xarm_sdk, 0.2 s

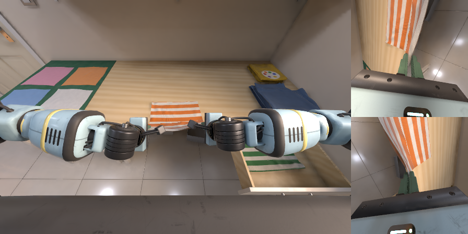R 483 -127 875, 66 7 -75, 75 0 66, 2. L 460 118 876, 65 -8 -76, -76 1 -65, 10. Base. Head 0 52. Camera 191 0 1301, 62 0 -78, 0 -100 0
right.set_servo_cartesian([483.0, -126.6, 875.3, 138.6, -3.0, 92.8])
right.set_gripper_position(18)
left.set_servo_cartesian([460.5, 118.0, 876.2, -139.3, -3.0, -93.1])
left.set_gripper_position(81)
base.move(0.0, 0.0, 0.0)
head.move(0.0, 51.5)

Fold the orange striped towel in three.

right.set_servo_cartesian([472.5, -127.6, 885.7, 142.1, -3.2, 92.6])
right.set_gripper_position(0)
left.set_servo_cartesian([450.0, 118.9, 886.6, -142.8, -3.2, -92.4])
left.set_gripper_position(44)
base.move(0.2, 0.0, 0.0)
